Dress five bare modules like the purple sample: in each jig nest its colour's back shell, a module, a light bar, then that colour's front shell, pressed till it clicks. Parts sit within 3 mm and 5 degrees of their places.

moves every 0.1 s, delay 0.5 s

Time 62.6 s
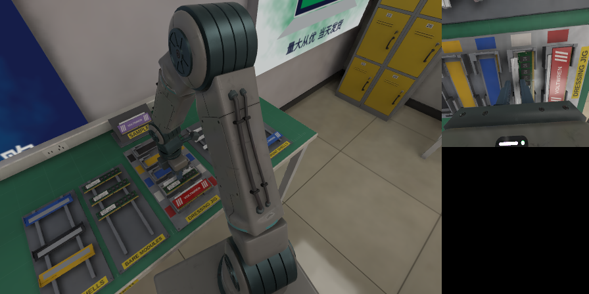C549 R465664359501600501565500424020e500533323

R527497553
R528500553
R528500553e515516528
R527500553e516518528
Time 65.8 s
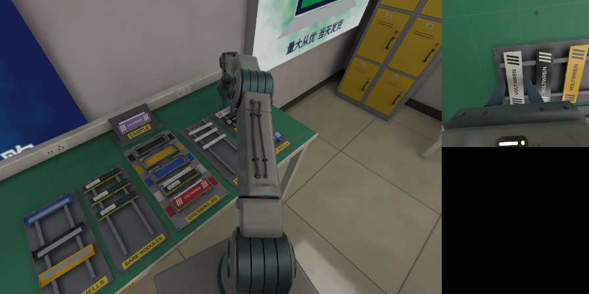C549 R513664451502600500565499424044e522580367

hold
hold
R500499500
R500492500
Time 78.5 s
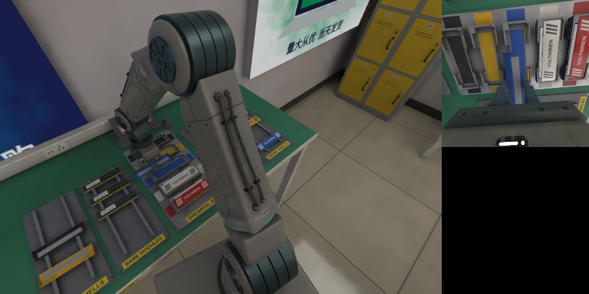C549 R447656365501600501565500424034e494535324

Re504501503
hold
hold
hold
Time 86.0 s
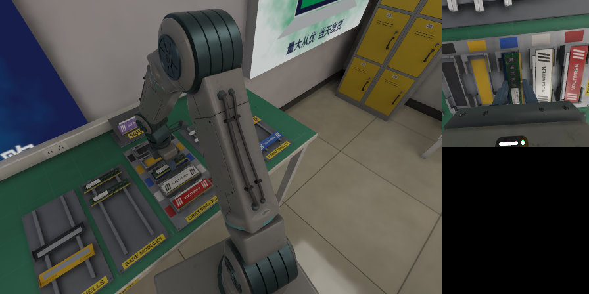C549 R458661368506600503565499424030e496535326

R500504500498500503500
R500504501
R500502500499500501500
hold
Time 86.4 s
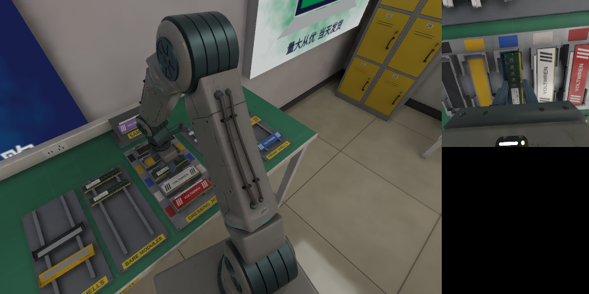C549 R458664368504600503565500424030e495537328

hold
hold
R500500500500500499510
R500500500500500500507
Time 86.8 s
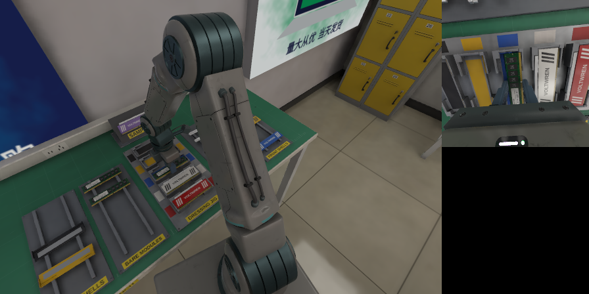C549 R458665368501600501565500424030e496537329

R500499500500500500500
R501492500
R502483502
R509477508
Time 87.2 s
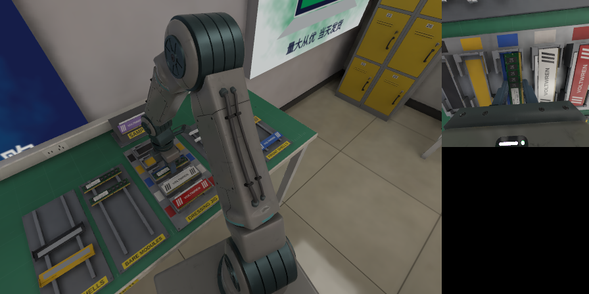C549 R458665368501600501565500424035e497537330

R520478516500500500485
R531484526e523496502
R538491532e524500509
R542497535
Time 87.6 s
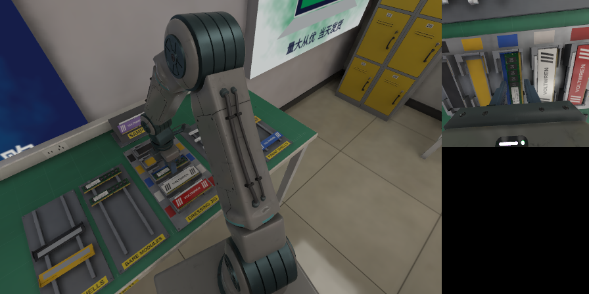C549 R458663368501600501565499424037e497537329

R543500536
R543501536
R543501536
R540503533
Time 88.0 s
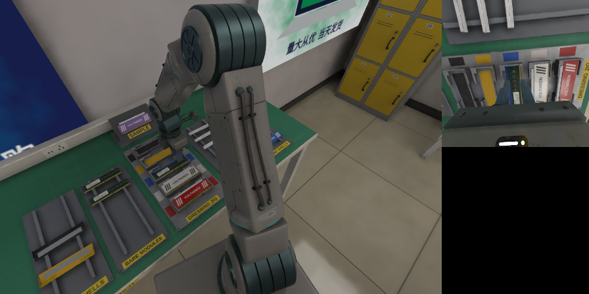C549 R466655375501600501565500424022e503534327

R536507530
R527511522
R517513514
R507509506
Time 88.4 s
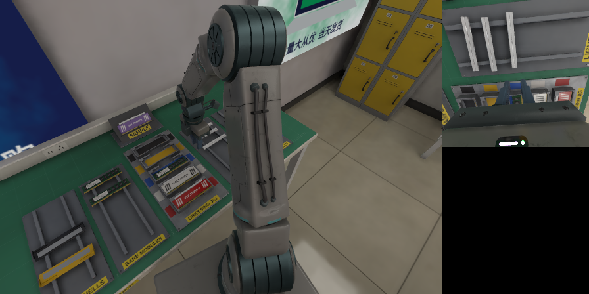C549 R483655389501600500565499424022e512536332

hold
hold
hold
R500505500
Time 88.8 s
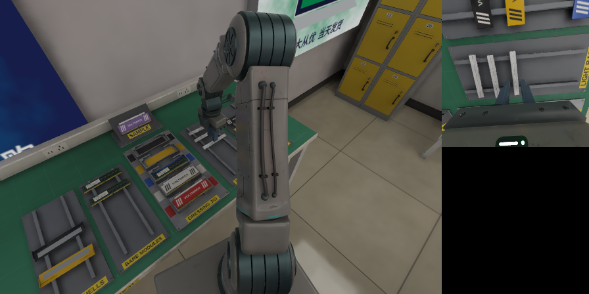C549 R497659400501600500565499424022e518540338

R500510500e503505506
R500512500
R501510500
R500506500
R500503500
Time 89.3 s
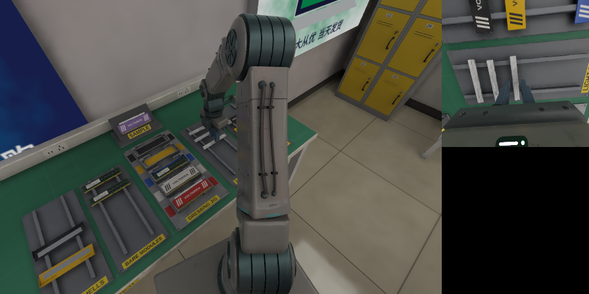C549 R498660401502600500565499424022e519541340

hold
hold
R500500500500500500485
hold
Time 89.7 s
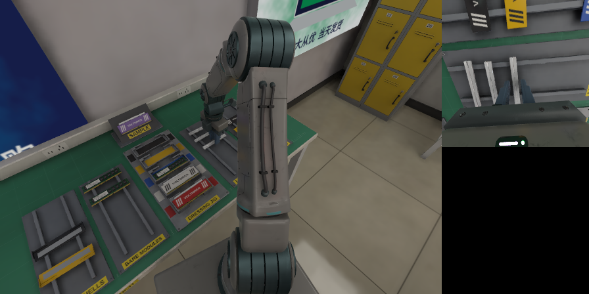C549 R498664401502600500565499424022e519543342

hold
hold
R500496500
R500489500
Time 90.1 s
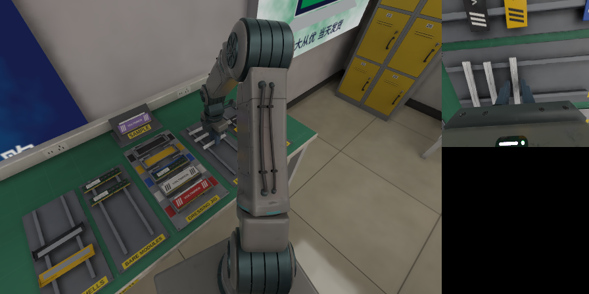C549 R498665401502600500565499424022e519544343

R495481496
R485477490501500499500
R472480482
R461487475501500498500
R456494471
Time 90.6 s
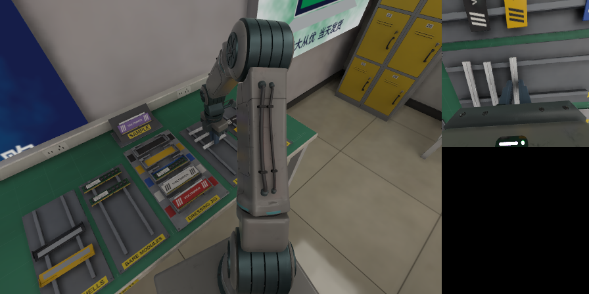C549 R498665401502600500565499424013e519544343

R453498469501500499500
R453500469501500499500
R453501469e477498489
R455502470501500499500e478500491
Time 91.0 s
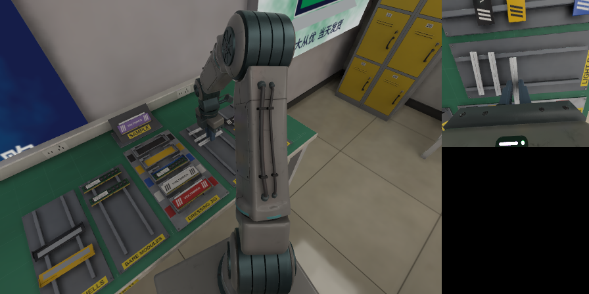C549 R492657398502600501565499424013e516539337

R457504472501500499500e478501493
R464508477501500499500
R475512485501500499500
R488512492
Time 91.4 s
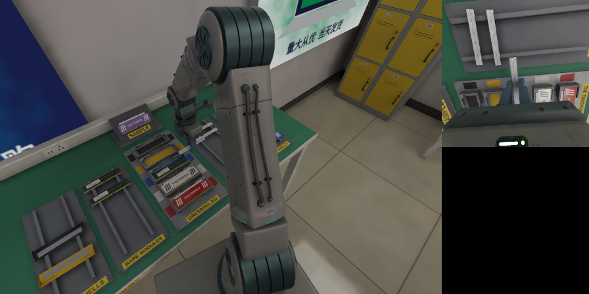C549 R474655386504600503565499424013e506536331

hold
R499501499
hold
hold
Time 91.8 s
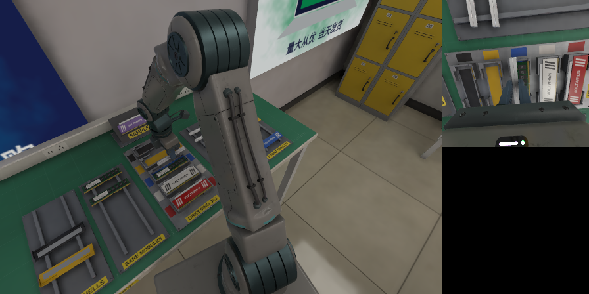C549 R457657375506600504565499424013e497536328

R500504500
R500507501
R500508500
R499505499
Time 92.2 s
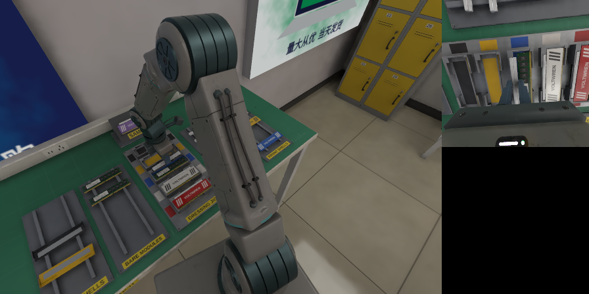C549 R454660373506600505565500424013e494537328

R500504499499501501500
R500505500498501502500
R500505501497500503500
R500503501497500504500
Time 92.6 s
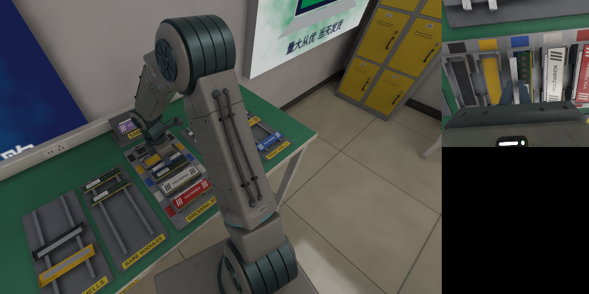C549 R454662373506600505565500424013e493538329

R500501501498500503500
hold
hold
hold
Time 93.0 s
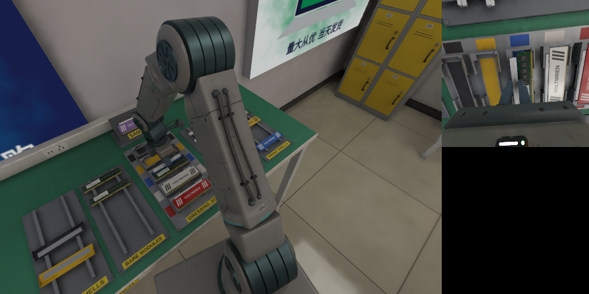C549 R454664373504600502564499423013e494539331

R500500500500500500510
R500500500500500500507
hold
hold
R500497500
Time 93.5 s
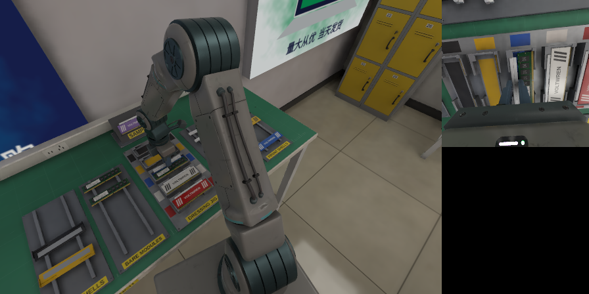C549 R454664373502600501564499424013e495540332

R500490500
R507483502
R520478506
R536481510500500500524
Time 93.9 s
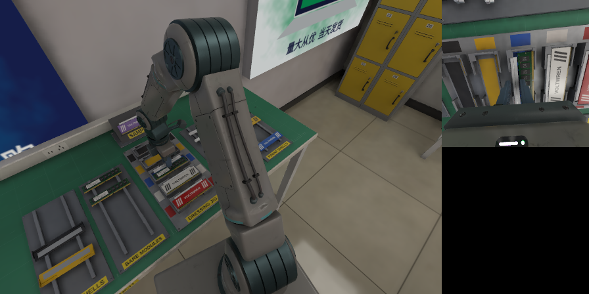C549 R454664373502600501564499424020e495540332

R548488514
R555495516
R557499518e530496501
R558500518
